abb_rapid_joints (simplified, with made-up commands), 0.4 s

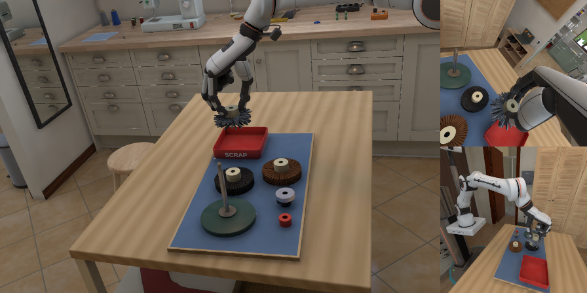R joints 30 40 57 11 71 -77, 759 -283 1066, -1 -1 -100, 96 29 -1, 31, tips 22 42 176, 34 93 178, 9 95 178, -14 61 79, -31 59 72. Torso joints 503. Camera 558 783 1558, 20 -85 -49, -98 -15 -14
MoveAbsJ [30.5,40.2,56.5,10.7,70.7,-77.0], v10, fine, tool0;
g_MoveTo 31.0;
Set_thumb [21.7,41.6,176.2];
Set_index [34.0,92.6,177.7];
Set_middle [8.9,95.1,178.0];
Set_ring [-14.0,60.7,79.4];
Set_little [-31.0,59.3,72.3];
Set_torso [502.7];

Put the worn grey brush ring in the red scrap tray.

MoveAbsJ [35.6,50.7,47.2,11.9,72.1,-82.1], v300, fine, tool0;
g_MoveTo 16.1;
Set_thumb [21.8,54.6,173.1];
Set_index [33.2,87.6,176.5];
Set_middle [8.7,86.4,175.0];
Set_ring [-14.6,60.5,79.4];
Set_little [-30.4,59.1,72.8];
